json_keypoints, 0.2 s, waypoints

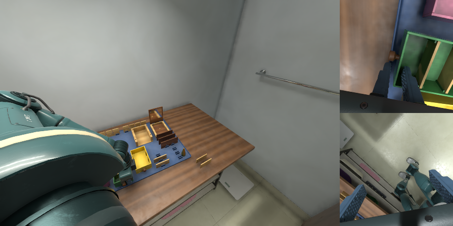R 370 -278 420, -1 -1 -100, -76 -65 1, 110. L 209 406 33, 0 0 -100, 45 89 0, 19. Base. Head 40 34. Camera 97 57 623, 63 53 -56, 64 -77 0
{"right": {"points": [370.4, -277.4, 539.7, 419.3, -236.2, 419.1, 320.1, -320.1, 420.2]}, "left": {"points": [209.1, 405.4, 152.8, 217.6, 423.1, 32.9, 200.1, 388.6, 32.8]}, "base": [0.0, 0.0, 0.000], "head": [0.699, 0.593]}

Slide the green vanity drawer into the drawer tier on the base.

{"right": {"points": [370.5, -277.3, 539.7, 419.4, -236.1, 419.1, 320.1, -320.1, 420.3]}, "left": {"points": [209.2, 405.4, 152.9, 213.8, 415.6, 32.9, 204.0, 396.2, 32.9]}, "base": [-0.1, 0.0, 0.000]}
